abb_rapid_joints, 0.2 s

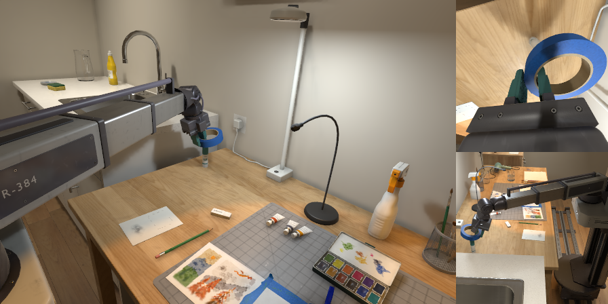R joints -29 161 161 -8 -77 122, 731 343 133, 26 -1 -96, 96 -3 26, 21. Torso joints 599. Camera 136 -388 502, 66 64 -40, 71 -70 5
MoveAbsJ [-28.6,160.5,160.5,-8.0,-76.9,121.5], vmax, fine, tool0;
g_MoveTo 21.2;
Set_torso [599.4];

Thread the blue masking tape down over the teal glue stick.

MoveAbsJ [-29.8,159.9,159.8,-8.1,-75.6,120.7], vmax, fine, tool0;
g_MoveTo 0.0;
